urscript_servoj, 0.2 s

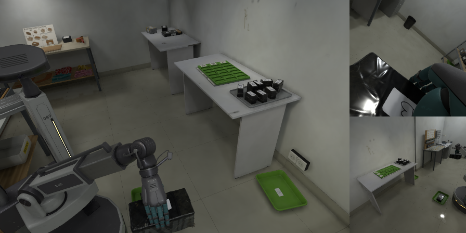R joints -31 117 161 -33 -98 53, 636 252 887, -1 0 -100, 85 -52 0, 93, tips 16 -15 120, 22 108 117, 4 107 122, -13 108 118, -28 97 101. Torso joints 293. Base. Camera 1003 -8 1587, -58 58 -57, 74 66 -8
servoj([-0.5482, 2.0502, 0.161, -0.5692, -1.7038, 0.9207])
rq_move(0)
set_thumb([0.016, -0.015, 0.120])
set_index([0.022, 0.108, 0.117])
set_middle([0.004, 0.107, 0.122])
set_ring([-0.013, 0.108, 0.118])
set_little([-0.028, 0.097, 0.101])
set_torso([0.293])
set_base([0.000, 0.000, 0.0000])

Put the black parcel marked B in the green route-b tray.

servoj([-0.5482, 2.0517, 0.161, -0.5692, -1.7055, 0.9195])
rq_move(2)
set_thumb([0.014, 0.002, 0.122])
set_index([0.022, 0.097, 0.121])
set_middle([0.004, 0.101, 0.123])
set_ring([-0.012, 0.101, 0.120])
set_base([0.008, -0.005, 0.0000])
